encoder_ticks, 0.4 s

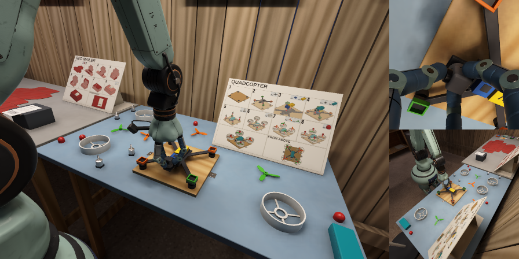R joints 9 11 136 2 21 -10, 312 -59 67, 5 -2 -100, 100 -2 5, 22, tips 0 -17 145, 17 9 146, -18 10 146. Torso joints 218. Base. Camera -82 -297 406, 83 33 -45, 40 -92 7
2155,2168,3595,2076,2282,1933,22,0,-17,145,17,9,146,-18,10,146,218,0,0,2048

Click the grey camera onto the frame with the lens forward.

2155,2173,3595,2077,2276,1932,7,0,-13,143,1,5,139,-2,6,139,218,0,0,2048
